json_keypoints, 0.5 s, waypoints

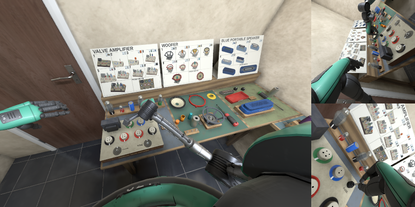R 454 -83 120, 11 -32 -94, 98 18 5, 0, tips 15 40 125, 16 55 126, 7 45 63, -10 43 56, -22 42 51. L 432 333 240, 52 -7 -85, -28 93 -24, 96, tips 15 12 123, 21 -106 124, 4 -106 125, -13 -107 122, -28 -104 102. Base. Head -14 46. Camera 89 -20 603, 66 -17 -73, -25 -97 1
{"right": {"points": [441.0, -45.0, 233.1, 444.3, -85.1, 119.6, 463.9, -81.5, 120.6], "thumb": [15.1, 39.6, 124.5], "index": [16.3, 55.4, 125.9], "middle": [6.6, 44.8, 62.8], "ring": [-10.0, 42.8, 56.0], "little": [-21.8, 41.6, 50.9]}, "left": {"points": [369.5, 340.8, 341.9, 416.3, 386.6, 225.8, 448.4, 278.8, 254.2], "thumb": [15.1, 12.0, 123.1], "index": [21.1, -105.7, 124.2], "middle": [4.0, -106.2, 125.3], "ring": [-12.5, -106.9, 121.5], "little": [-28.1, -104.4, 102.2]}, "base": [0.0, 0.0, 0.000], "head": [-0.249, 0.800]}

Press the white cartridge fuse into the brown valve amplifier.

{"right": {"points": [437.8, -46.2, 225.8, 444.5, -84.9, 112.0, 464.1, -81.3, 113.7], "thumb": [16.1, 50.0, 121.5], "index": [18.2, 45.5, 122.7], "middle": [6.6, 44.9, 63.3], "ring": [-10.1, 43.1, 55.9], "little": [-21.5, 41.6, 50.9]}, "left": {"points": [369.3, 340.8, 342.2, 416.2, 386.6, 226.1, 448.3, 278.8, 254.5]}, "head": [-0.250, 0.798]}
